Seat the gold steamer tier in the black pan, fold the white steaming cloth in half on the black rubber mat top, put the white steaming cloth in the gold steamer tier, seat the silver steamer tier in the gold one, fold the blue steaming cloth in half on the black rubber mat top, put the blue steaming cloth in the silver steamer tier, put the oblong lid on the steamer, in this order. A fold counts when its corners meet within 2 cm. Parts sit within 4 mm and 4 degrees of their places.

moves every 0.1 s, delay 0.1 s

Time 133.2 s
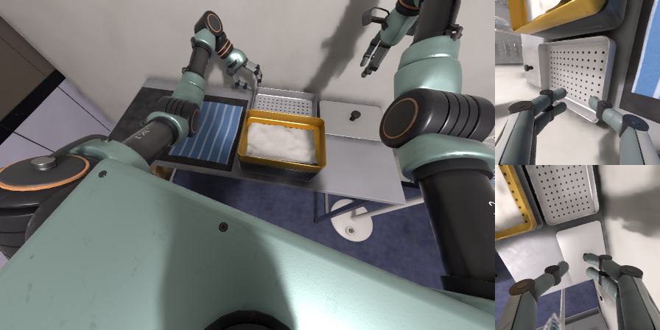C563 R591578374506599513537486592024t500479645i512520646m488520647e572551294 L505613399563577488424564511032t500525646i512476647m488476646e453585330

L508498490491496507500
L510497487488495509500
L511497485487494510500
L511498485487493510500
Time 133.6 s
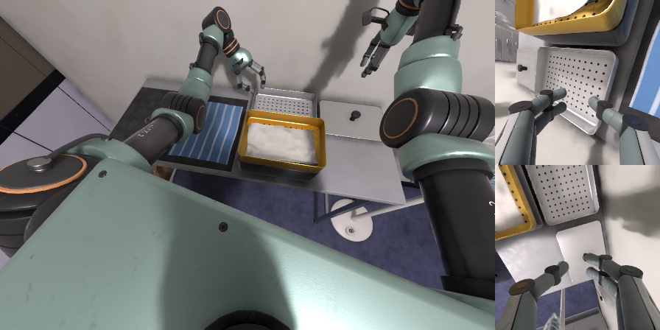C563 R591578374506599513537486592024t500479645i512520646m488520647e572551294 L509613394554581479416555495032t500525646i512476647m488476646e459582330

L511498486487493509500
L510498487487494509500
L508499488489496508500
L506498491493497505500
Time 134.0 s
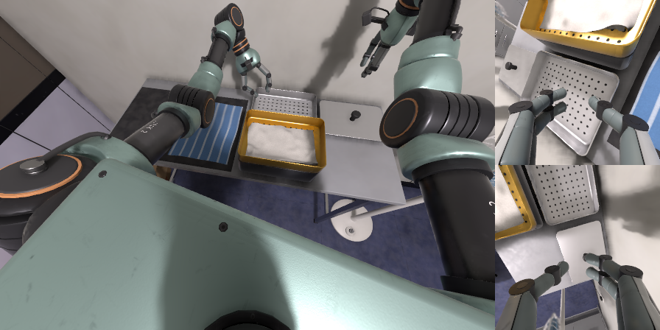C563 R591578374506599513537486592024t500479645i512520646m488520647e572551294 L513613389546583468411541479032t500525646i512476647m488476646e465577331

L503498494496498503500
hold
hold
hold
L498501500502501498500
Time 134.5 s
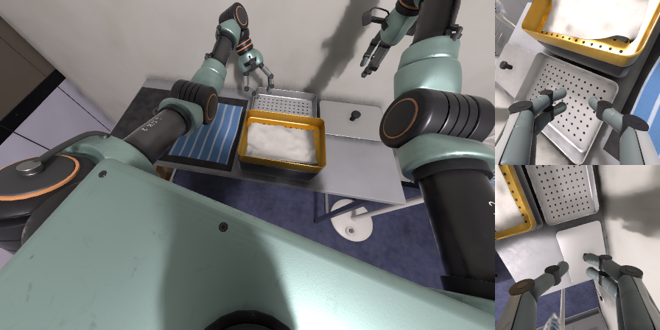C563 R591578374506599513537486592024t500479645i512520646m488520647e572551294 L514612388544583466411538475032t500525646i512476647m488476646e466575332

L496503502505502496500
L493507505508503494500
L490510508511505493500
L489512509513506491500
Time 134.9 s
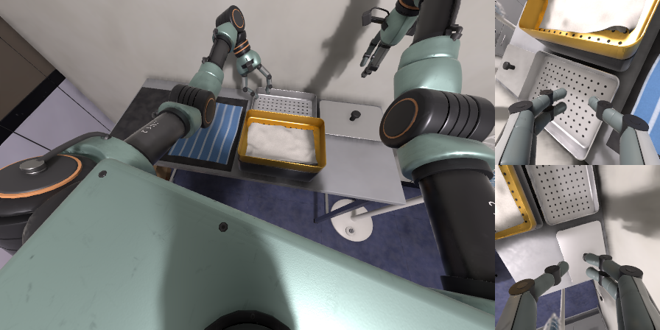C563 R591578374505599513537486592024t500479645i512520646m488520647e572551294 L512615390549583472413546483032t500525646i512476647m488476646e462580330

L489512509513506490500
L489513510514506490500
L489513510514506491500
L491515508511505492500
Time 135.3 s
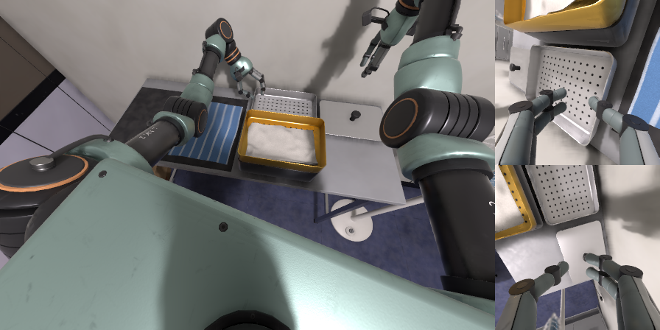C563 R591578374505599513537486592024t500479645i512520646m488520647e572551294 L507621396558580484420559502032t500525646i512476647m488476646e455587328

L493517506508504494500
L495520503506502496500
L498523500503501498500
L500522499
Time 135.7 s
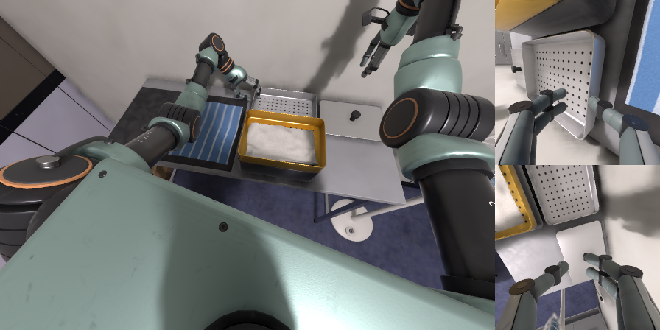C563 R591578374506599513537486592024t500479645i512520646m488520647e572551294 L505630399564576489425565513032t500525646i512476647m488476646e452590327

L501520498
L500516498
L500510498
L500503499
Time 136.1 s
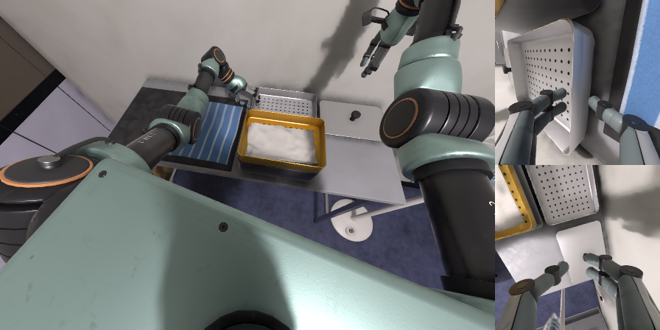C563 R591578374506599513537486592024t500479645i512520646m488520647e572551294 L505638399564576489425565513032t500525646i512476647m488476646e453590327

hold
hold
hold
hold
L500499497
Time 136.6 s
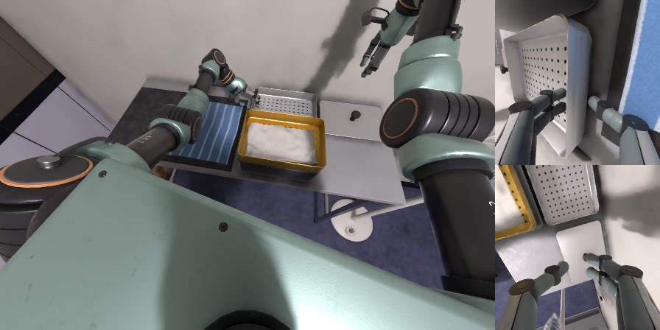C563 R591578374506599513537486592024t500479645i512520646m488520647e572551294 L505639399564576489425565513032t500525646i512476647m488476646e453590327

hold
L501498498
hold
L500498498
